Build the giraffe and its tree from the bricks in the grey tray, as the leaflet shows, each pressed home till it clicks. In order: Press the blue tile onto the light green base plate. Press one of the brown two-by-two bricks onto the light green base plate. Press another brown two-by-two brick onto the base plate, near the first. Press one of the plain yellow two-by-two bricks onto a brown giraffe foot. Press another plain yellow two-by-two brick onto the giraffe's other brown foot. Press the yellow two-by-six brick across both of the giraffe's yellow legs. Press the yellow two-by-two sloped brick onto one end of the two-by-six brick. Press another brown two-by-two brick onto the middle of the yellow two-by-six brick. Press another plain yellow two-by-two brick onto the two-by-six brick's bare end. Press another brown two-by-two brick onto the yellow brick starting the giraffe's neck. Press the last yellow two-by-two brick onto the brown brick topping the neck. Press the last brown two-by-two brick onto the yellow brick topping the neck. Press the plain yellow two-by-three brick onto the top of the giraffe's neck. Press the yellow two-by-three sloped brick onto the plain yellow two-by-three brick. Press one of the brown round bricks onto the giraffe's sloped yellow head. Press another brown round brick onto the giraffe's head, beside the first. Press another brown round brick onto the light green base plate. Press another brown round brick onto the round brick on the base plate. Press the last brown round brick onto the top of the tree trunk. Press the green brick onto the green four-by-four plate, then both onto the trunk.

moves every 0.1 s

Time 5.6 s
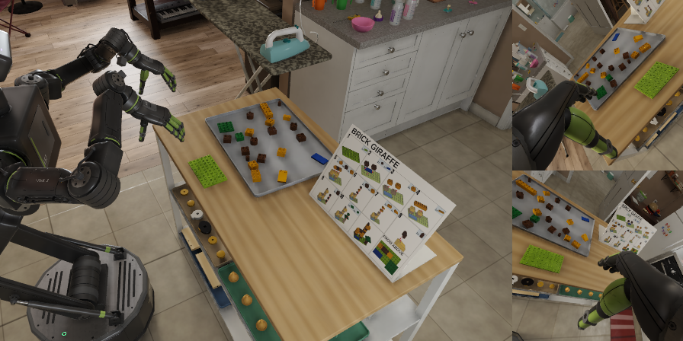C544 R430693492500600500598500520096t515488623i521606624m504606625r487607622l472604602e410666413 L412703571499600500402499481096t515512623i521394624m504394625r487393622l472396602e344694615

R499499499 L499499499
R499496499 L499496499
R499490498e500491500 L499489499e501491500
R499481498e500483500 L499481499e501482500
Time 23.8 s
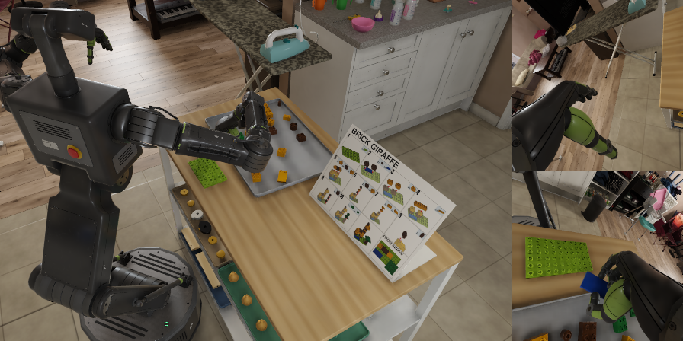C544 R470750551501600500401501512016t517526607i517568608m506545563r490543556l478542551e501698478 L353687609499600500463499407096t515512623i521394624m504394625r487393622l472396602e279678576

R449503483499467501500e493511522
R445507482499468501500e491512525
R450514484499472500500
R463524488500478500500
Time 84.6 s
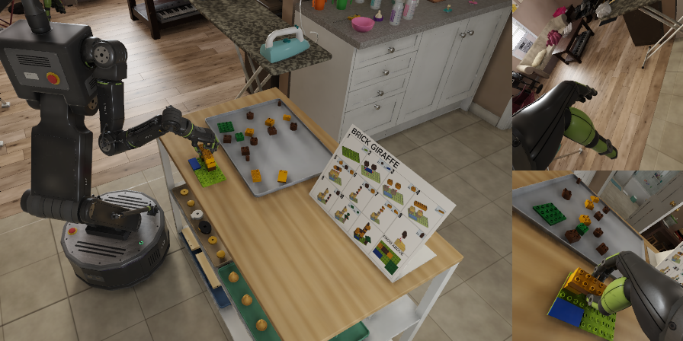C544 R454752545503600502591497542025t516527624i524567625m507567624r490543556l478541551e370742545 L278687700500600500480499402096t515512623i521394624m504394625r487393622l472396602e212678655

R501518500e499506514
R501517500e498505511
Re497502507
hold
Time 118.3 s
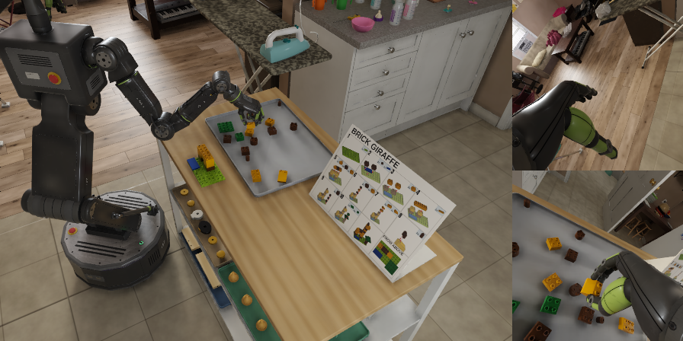C544 R494739572501600501599499515026t515526624i524566625m507567626r490541557l478542552e412738562 L279687700499600499480499402096t515512623i521394624m504394625r487393622l472396602e212678655

R441496466500485501500
R439498469500486501500e456509473
R438500471500487501500e450505469
R440502474501488501500e449503477
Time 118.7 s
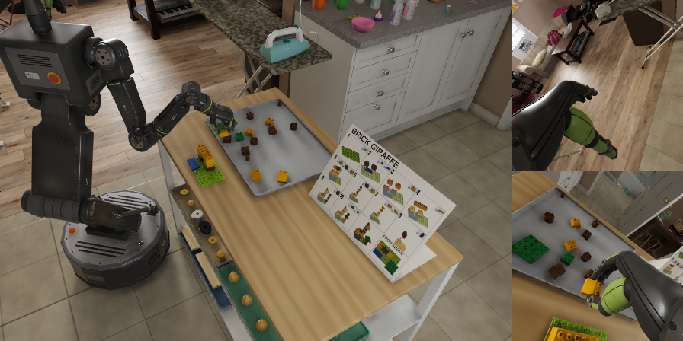C544 R467739558502600500593499536026t516526624i524567625m507567626r490543556l478542551e392742550 L279686700500600499480499402096t515512623i521394624m504394625r487393622l472396602e212678655

R448507478501491501500e453503489
R461512483500494501500e460503497
R478515491
R492513497501499501500
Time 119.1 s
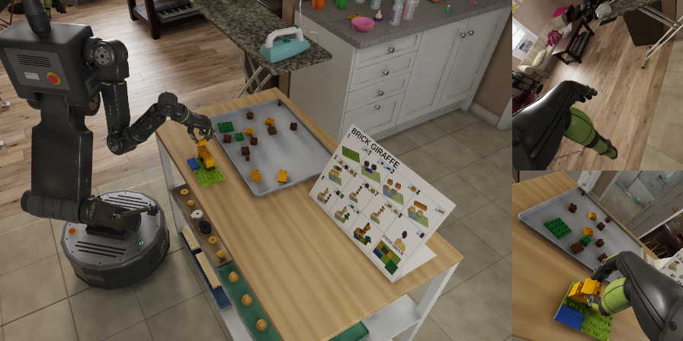C544 R451742551502600500589499545026t516526624i524567625m507567626r490543556l478542551e375743548 L278687700500600500480500402096t515512623i521394624m504394625r487393622l472396602e212678655

R499507499
R500502500500500501500
hold
R501500500
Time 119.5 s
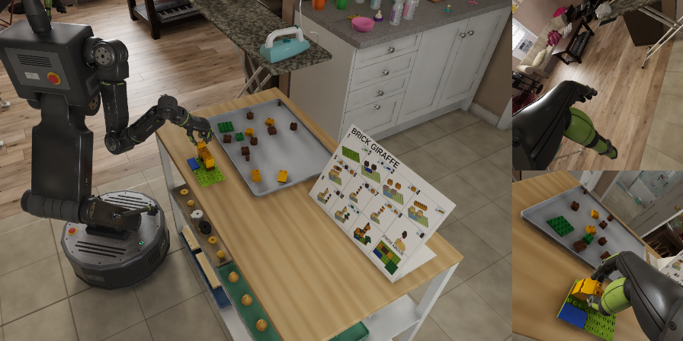C544 R449745551501600501589499545026t516526624i524567625m507567626r490543556l478542551e373744549 L278686700500600500480499402096t515512623i521394624m504394625r487393622l472396602e212678655

R501501500
R502504501501500500500
R502506502
R502505502
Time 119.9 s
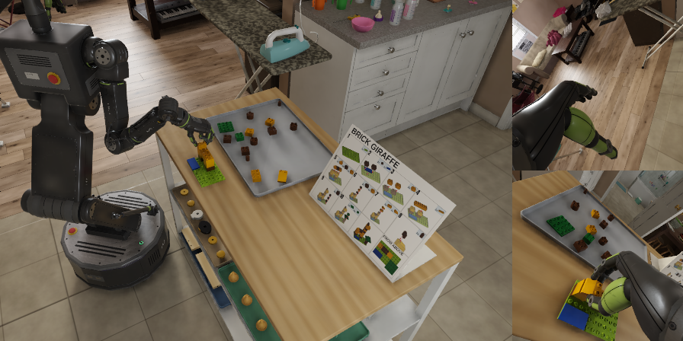C544 R450746551501600502589499545026t516526624i524567625m507567626r490543556l478542551e373744550 L278686700500600500480500402096t515512623i521394624m504394625r487393622l472396602e212678655

R501503501499500500500
R500501502497500500500
hold
R498501500500499497500e496503509
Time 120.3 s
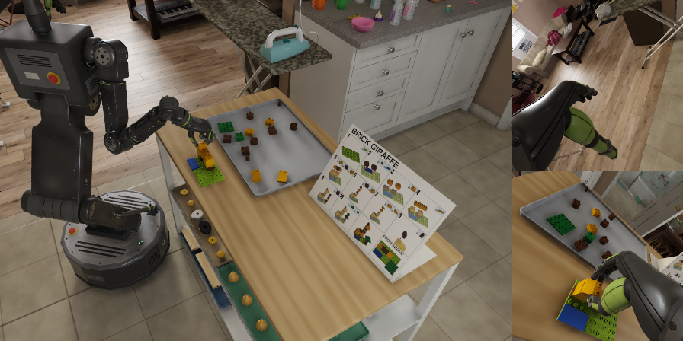C544 R450747552501600499589500545026t516526624i524566625m507567625r490543556l478542551e373744550 L278687700500600500480499402096t515512623i521394624m504394625r487393622l472396602e212678655

R498501498503499496500e496504512
R501501497505501500500
R503501497504501505500
R504501501499499506500t501526491
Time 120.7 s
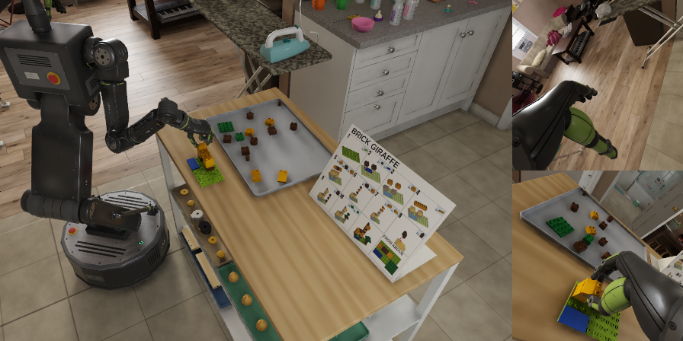C544 R450747551501600505589497545026t516526624i524567625m507567626r490543556l478542551e374745552 L278687700500600499480499402096t515512623i521394624m504394625r487393622l472396602e212678655

R503501503495499504500
R499501503494501498500e496502507
R497501502496501495500e492505516
R498501500501500498500
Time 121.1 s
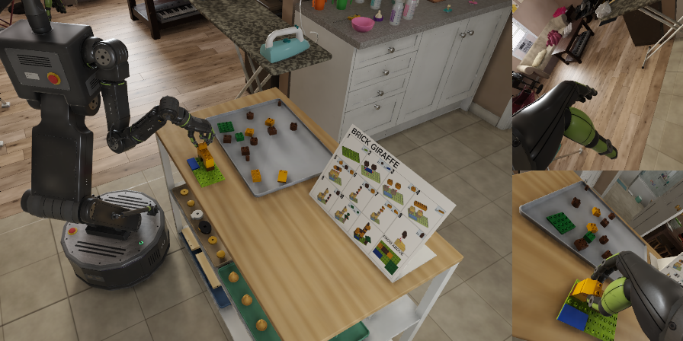C544 R450747552501600498589500545026t515526624i523566625m507567626r490543556l478542551e374745554 L278686700500600500480500402096t515512623i521394624m504394625r487393622l472396602e212678655

R501502499504499501500
R501504498
R501507499501500500500
R501509499e498503509
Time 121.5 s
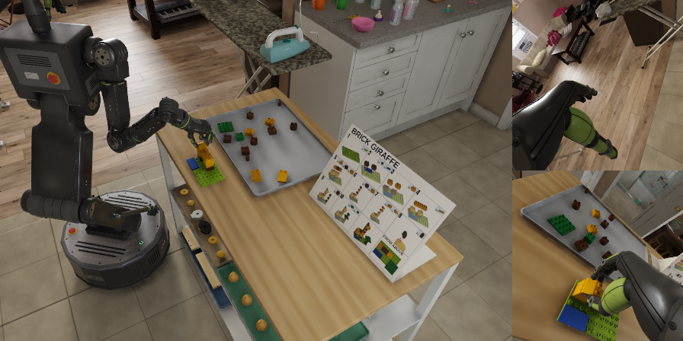C544 R450748552502600501589498546026t515526624i523566625m507566626r490543556l478542551e374745554 L278687700500600500480500402096t515512623i521394624m504394625r487393622l472396602e212678655

R501510500e500504511
Re499502507
hold
hold
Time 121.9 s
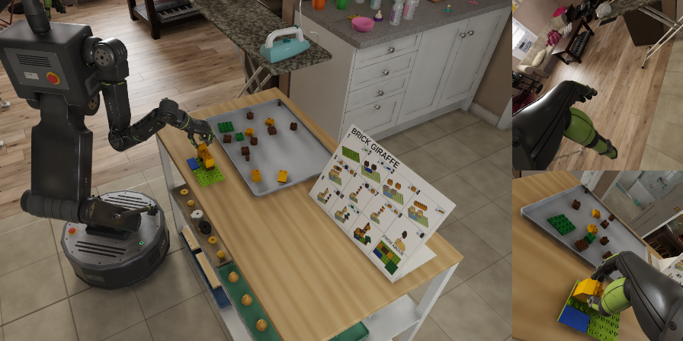C544 R450748552502600501589497546026t515525624i523566625m507566625r490543556l478542551e375746556 L278687700500600499480499402096t515512623i521394624m504394625r487393622l472396602e212678655

hold
R501505499t501517496i499492498m499492497
R501502499t500503500i500499500m500499500
R501500499t500498500i500502500m500502500
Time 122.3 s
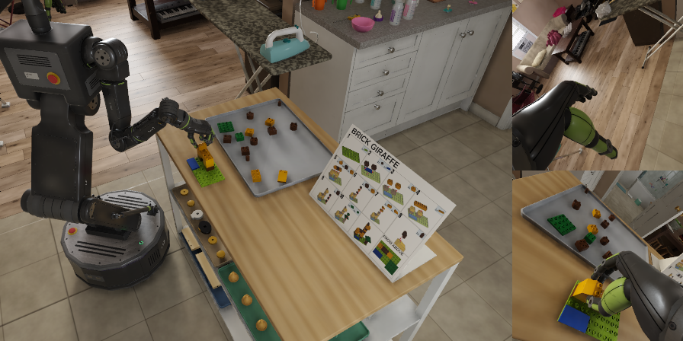C544 R450748552501600501589498546028t515524624i523566625m507567625r490543556l478542551e375746556 L278687700500600500480499402096t515512623i521394624m504394625r487393622l472396602e212678656

R500499499t500497500i500504500m500504500
R500498499t500494500i500508500m500508500r500499501l500499501
R501495500m500507500r500499502
R503486502t500498500m500504500r500498506l501498505
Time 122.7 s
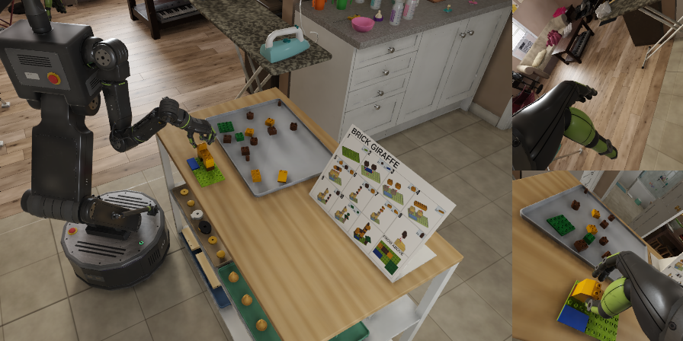C544 R450747552501600502589498545041t515518624i524574625m507574625r490542557l478541552e376746555 L278686700500600500480500402096t515512623i521394624m504394625r487393622l472396602e212678655

R507478505i500501500r500499504l501499504e516494484
R524479514500501500500r500499507e525491480
R540485524500502500500t500499500i500501500m500501500l500500502e533488480
R550493531500503500500r500499503e540490491
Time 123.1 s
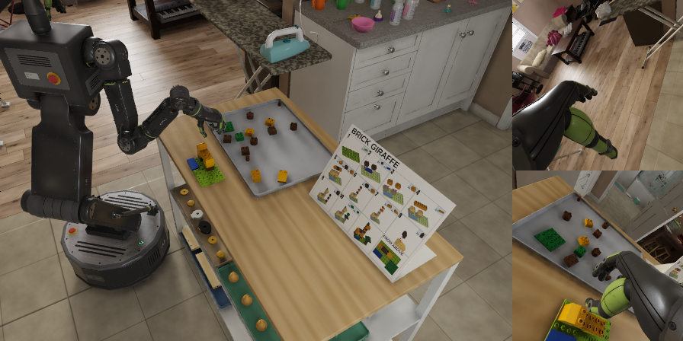C544 R463739559501600501590499544042t515518624i524575625m507575625r490540565l478540556e386742548 L278686700500600500480500402096t515512623i521394624m504394625r487393622l472396602e212678655

R554499534500503500500r500500502l500500502
R554503535500504500500
R554505535499504500500l500500502
R554509534499504499500
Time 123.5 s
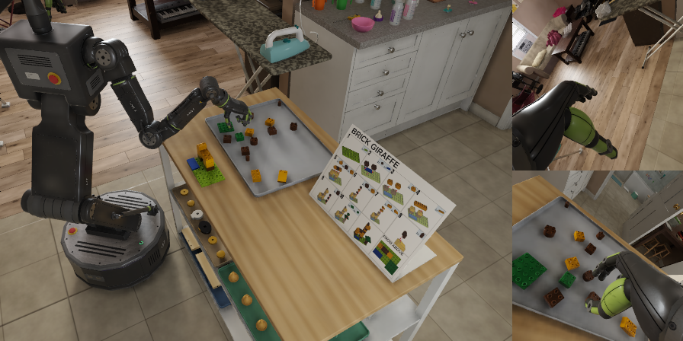C544 R487741574499600500592500539043t515518624i524576625m507576625r490540566l478539558e406739552 L279686700500600500480499402096t515512623i521394624m504394625r487393622l472396602e212678655

R553512534500504499500
R552515533500504499500l501500501
R550517532499503499500
R544517528500503498500
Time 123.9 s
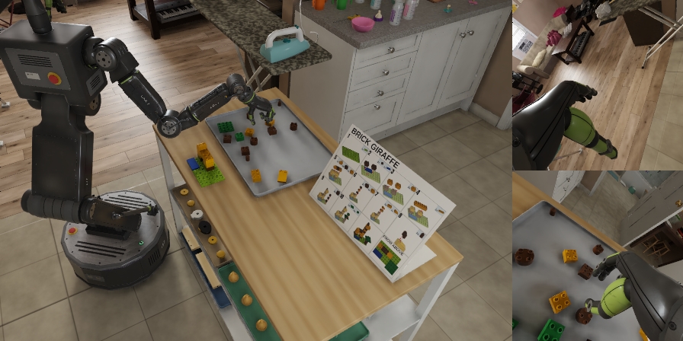C544 R507747587499600500594501534043t515518624i524576625m507576625r490540566l479539559e421733561 L279686700500600500480499402096t515512623i521394624m504394625r487393622l472396602e212678655

R536516523500502498500
R524514515
R513511508
R505506503
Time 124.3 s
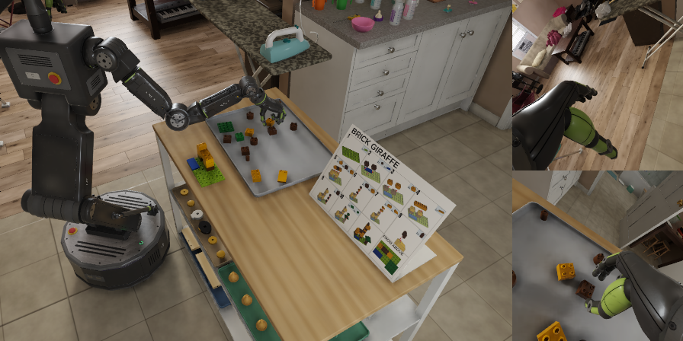C544 R519754594499600500595501533043t515518624i524576625m507576625r490540566l479539559e428729567 L279687700499600499480499402096t515512623i521394624m504394625r487393622l472396602e212678655

hold
R499499500
hold
R499500500
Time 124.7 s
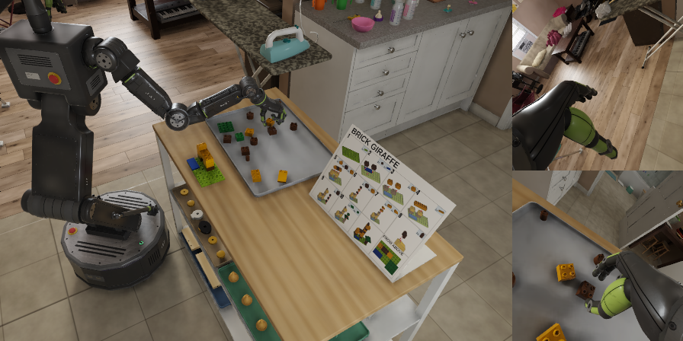C544 R519754594500600500595500533043t515518624i524576625m507576625r490540566l479539559e427729567 L279687700499600499480499402096t515512623i521394624m504394625r487393622l472396602e212678655

R499506499
R500512499500501500500
R500515499
R499515500t500506500i500494500m500494500
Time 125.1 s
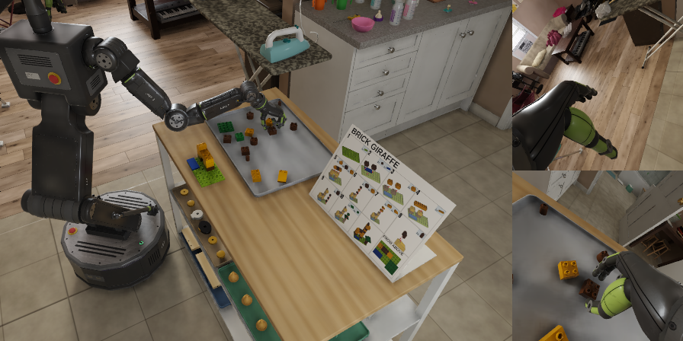C544 R519760594500600500595500532042t515518624i524575625m507575625r490540566l479539559e426730567 L279686700499600499480499402096t515512623i521394624m504394625r487393622l472396602e212678655

R499511500t500512500i500488500m500488500
R499506499i500488500m500488500
R499502499t500502500i500498500m500499500
Rt501514496i499495498m499496497r500500498l500500499
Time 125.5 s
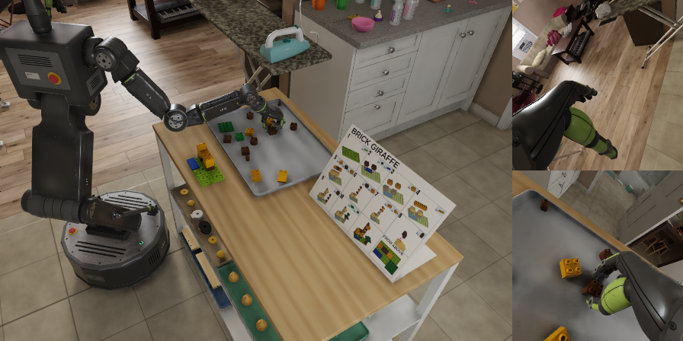C544 R519762594500600500595500532029t515524625i524568626m507568626r490540566l479539559e426730568 L279687700500600499480499402096t515512623i521394624m504394625r487393622l472396602e212678655

Rt503526491i498489496m499490495r500500497l500500497
R499498499t503531489i498485495m499486494
R499485499t503529489r500500497l501500497
R496471497t503530489i498483495m499484494r500500497
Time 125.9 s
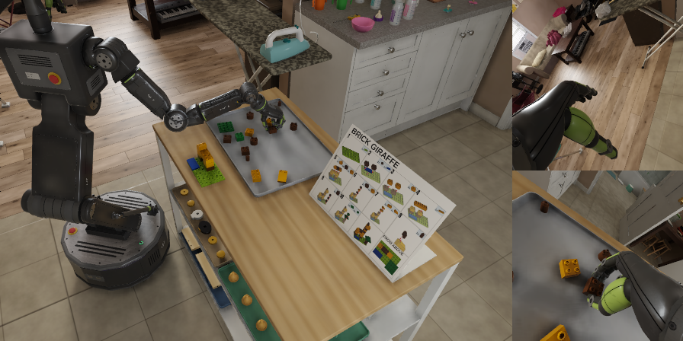C544 R519759594500600500595500532026t515527624i523568625m506568625r490540562l479540556e426730567 L279687700499600499480499402096t515512623i521394624m504394625r487393622l472396602e212678655

R483462487501499500500r500500497l501501498
R468460476501498500500r500500497l500500498
R456465467500497500500
R450471462500496500500r500501497l500500498
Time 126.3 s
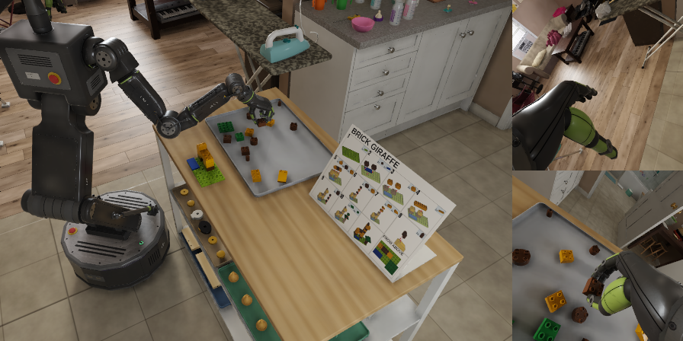C544 R504744583501600500594499535025t515526624i523567625m506567625r490540559l479540554e421733560 L279687700499600499480499402096t515512623i521394624m504394625r487393622l472396602e212678655

R447477459500496501500
R447480459500496501500
R446485459501496501500r499501498l500501499e468509482
R445489458501495501500e463505474
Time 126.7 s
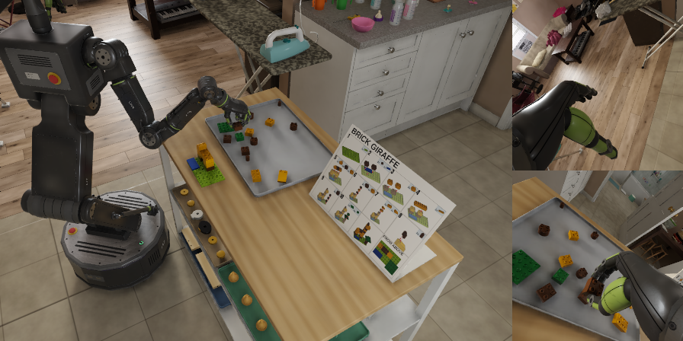C544 R481736565502600501591498541025t515526624i523567625m506567625r490542557l479541552e406737550 L279686700500600500480499402096t515512623i521394624m504394625r487393622l472396602e212678655

R445493458500495501500e452496455
R446497458500496501500e442487447
R450502461r500501499l500501499e443489464
R458507468500498501500
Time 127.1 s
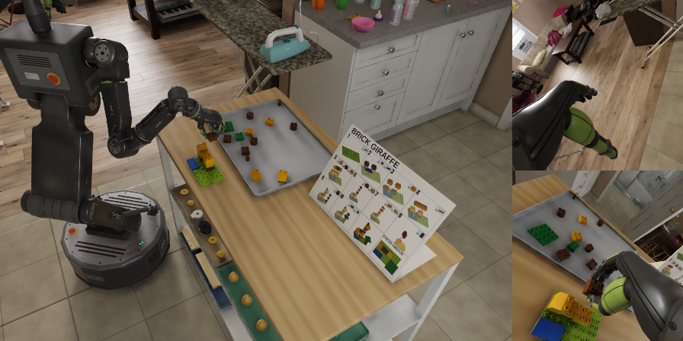C544 R461735550501600501589498545025t515526624i523567625m506567625r490542556l478541551e383735533 L278686700500600500480500402096t515512623i521394624m504394625r487393622l472396602e212678655

R474512481
R489515492
R497510497
hold
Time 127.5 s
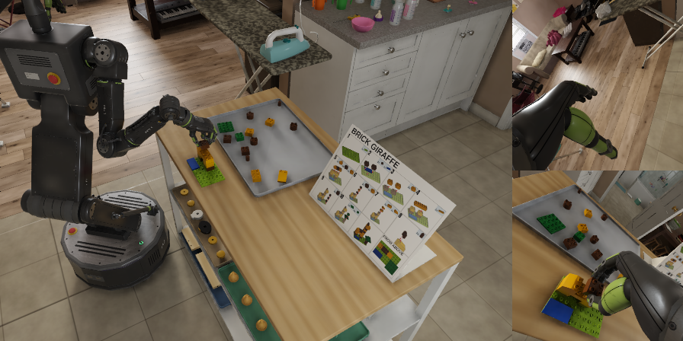C544 R453740544501600501589499546025t515526624i523567625m506567625r490543556l478542551e373736533 L278686700500600500480499402096t515512623i521394624m504394625r487393622l472396602e212678655

R501500500
hold
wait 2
R501500501
R502500501
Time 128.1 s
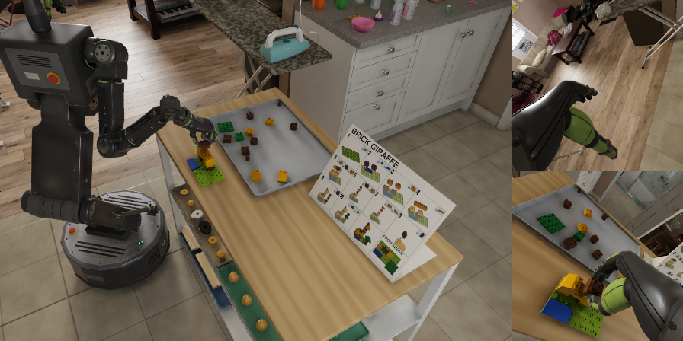C544 R453741544501600501589499546025t515526624i523567625m506567625r490543556l478542551e373735533 L278686700500600500480500402096t515512623i521394624m504394625r487393622l472396602e212678655

hold
hold
hold
R499503501500499500500t502531489m500486495r500501500
R499506503501499500500
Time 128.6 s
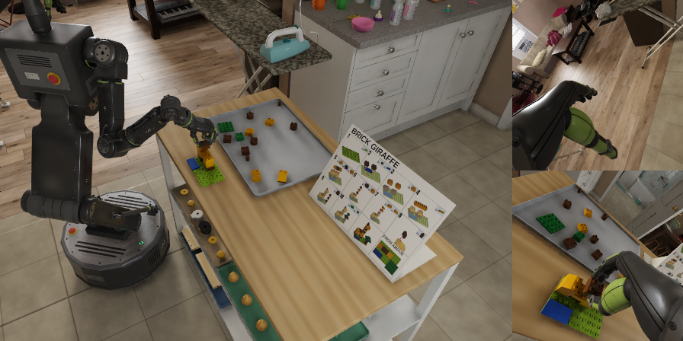C544 R454741544501600501589499546025t515526624i523567625m506567625r490543556l478542551e373736533 L278686700500600500480500402096t515512623i521394624m504394625r487393622l472396602e212678655

R499510502
R499512501
R499510502
R499507502
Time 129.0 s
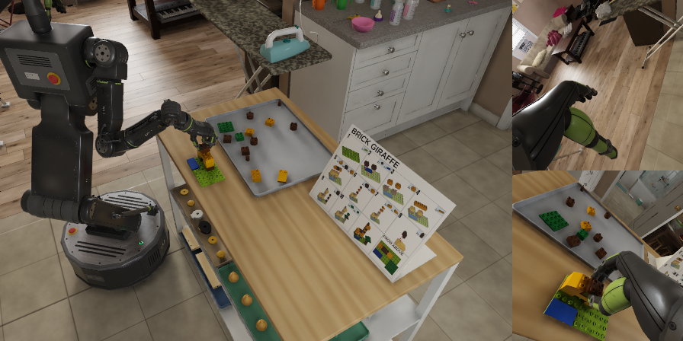C544 R453746545501600502588499547025t514527624i523567625m507568625r490543556l478542551e370737536 L278686700500600500480500402096t515512623i521394624m504394625r487393622l472396602e212678655

R500505502
R501503501
R501501501499500502500
R502501502498500503500t504531488m499485494
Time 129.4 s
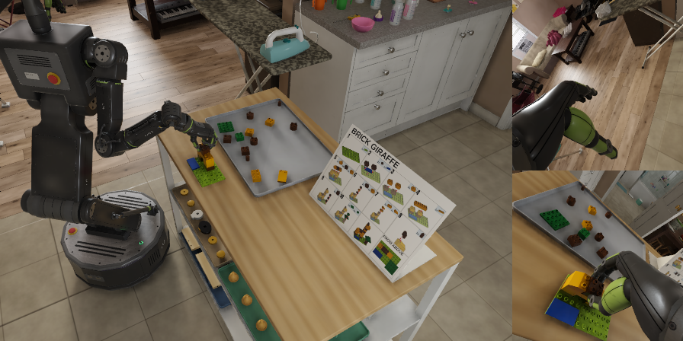C544 R453747545500600501588499547025t513527624i523567625m507567625r490543556l478542551e370737536 L278686700500600500480500402096t515512623i521394624m504394625r487393622l472396602e212678655

R500501502497499499500e500504507
R497501501498499495500e494508515
R497501498503500496500e497509518
R500501496506501499500e505509516
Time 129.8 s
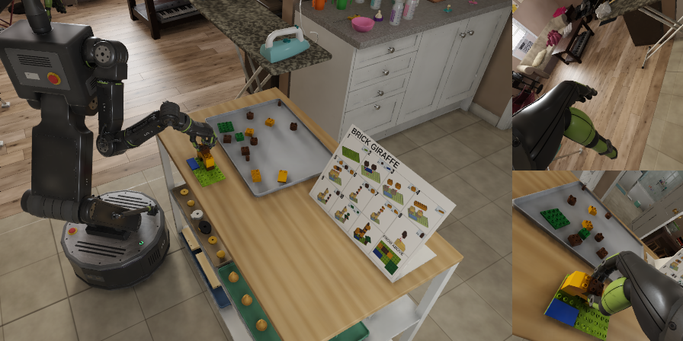C544 R453747546504600501588496547025t514527624i523567625m506568625r490543556l478542551e370740541 L278686700500600500480499402096t515512623i521394624m504394625r487393622l472396602e212678655

R503501498504500504500e513503505
R505501501500498507500
R503501503496500504500
R500501504493502500500
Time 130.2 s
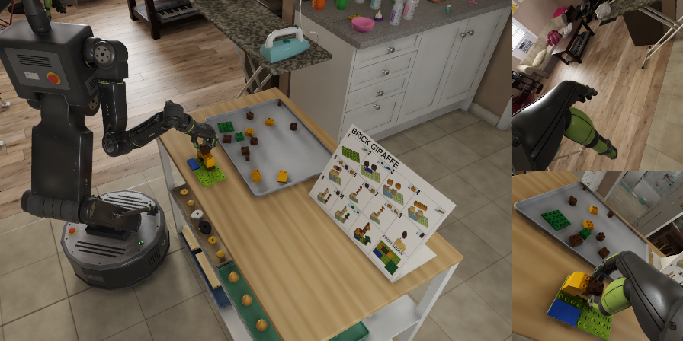C544 R453747545498600502588501547025t514527624i523567625m506567625r490543556l478542551e374740541 L278686700500600500480500402096t515512623i521394624m504394625r487393622l472396602e212678655

R499501502497501498500
R499501499503499497500t505530488
R499503498
R500506499
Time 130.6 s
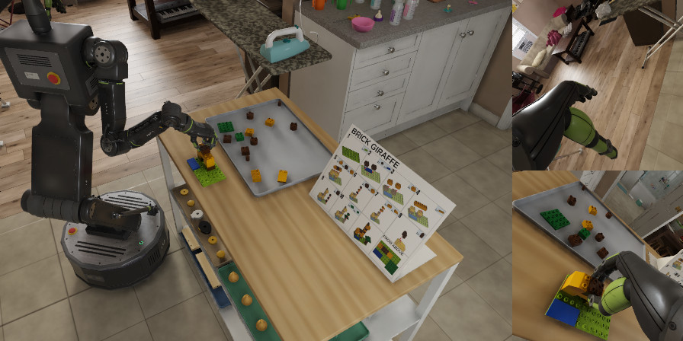C544 R453748546501600501588498547025t514527624i523567625m506568625r490543556l478542551e372740542 L278687700500600500480499402096t515512623i521394624m504394625r487393622l472396602e212678655

R500508500
R500510500
R500509499
hold
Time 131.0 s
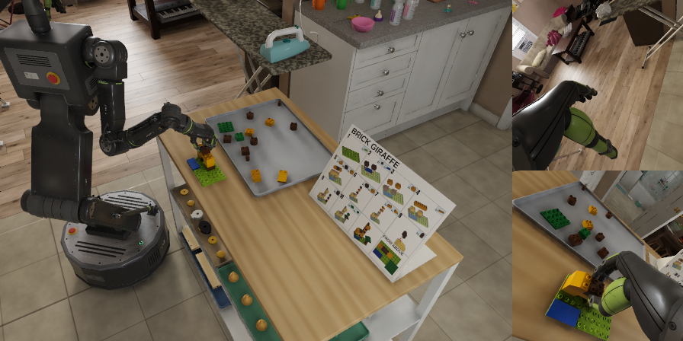C544 R453748546502600501588497547025t514527623i523567625m506567625r490543556l478542551e372741543 L278687700500600500480500402096t515512623i521394624m504394625r487393622l472396602e212678655

hold
R500505499t503523493i499488497m499488496
R500502499t501508498i500496499m500496499
R500500499t500499500i500501500m500501500
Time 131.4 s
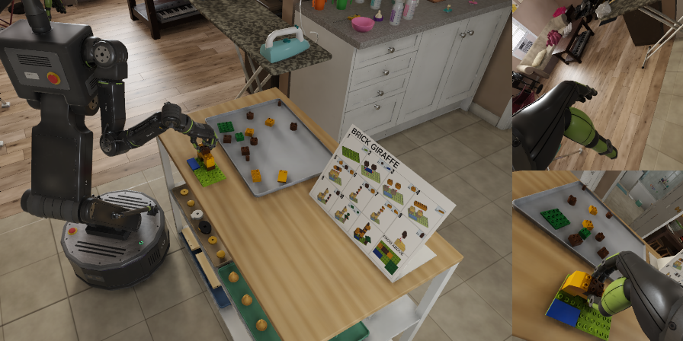C544 R453748546502600501588498547027t514526624i524568626m506568625r490543556l478542551e372741542 L278687700500600500480499402096t515512623i521394624m504394625r487393622l472396602e212678655

R500499499t500497500i500503500m500503500
R500498500t500496500i499505500m500505500
R500495500t500493500i500507500m500507500r500498504l500498504
R503486502t501495500i500504500m500504500r500499503l500499503
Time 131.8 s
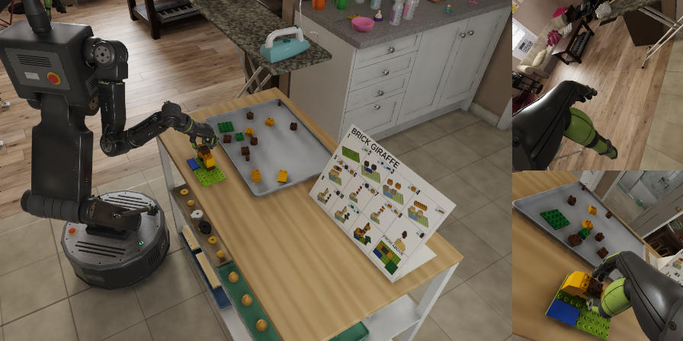C544 R453747545501600501588498547039t514520624i523574626m506574625r490542558l478541553e372740542 L278686700500600500480500402096t515512623i521394624m504394625r487393622l472396602e212678655

R508478505500501500500t501497501m500501500r500498507l501498506
R524479512500505500500t501500501r500499504l501500503
R542486521500510500500t500499501i500501500m500501501r500500504l500500503e545499505
R552493527500515501500m500501500r500500502l500500502e549500515
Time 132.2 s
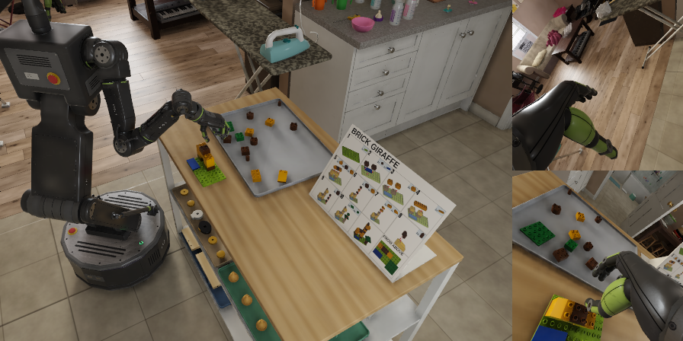C544 R463740550501600502592498540041t515518625i523575626m506575625r490541563l478540557e385739540 L278686700500600500480500402096t515512623i521394624m504394625r487393622l472396602e212678655

R555498530500519500500t500499500m500501500r500500502e548499520
R554501533499522500500r500500502e544498524
R552503536499523500500r500500502l500500501
R548504541499524499500r500499501
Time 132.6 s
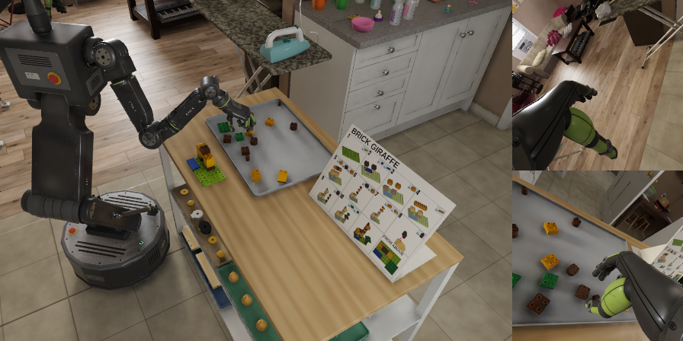C544 R490740567500600501600500505043t515518625i523576626m506576625r490541566l478540559e406738550 L279686700500600500480500402096t515512623i521394624m504394625r487393622l472396602e212678655

R543507545499524499500
R539510549499524499500l501499501
R534512552499523499500
R530514554499522499500
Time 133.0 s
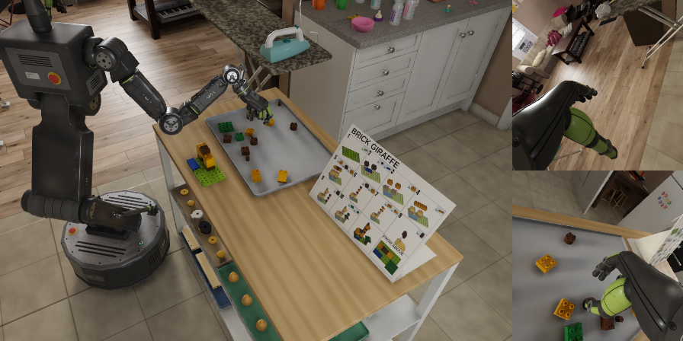C544 R507745588499600500595501470043t515518625i523576626m506576625r490540566l479539560e420734568 L279686700499600500480499402096t515512623i521394624m504394625r487393622l472396602e212678655

R527515553500519499500
R522514547500514499500
R518513538500510499500
R511513525500506499500
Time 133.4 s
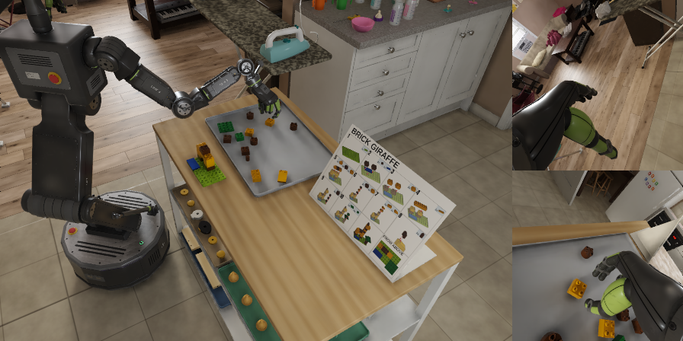C544 R516751606499600500588500452043t515518625i523576626m506576625r490540566l479539560e429728586 L279687700499600499480499402096t515512623i521394624m504394625r487393622l472396602e212678655

R505511513
R501506506
hold
hold
hold
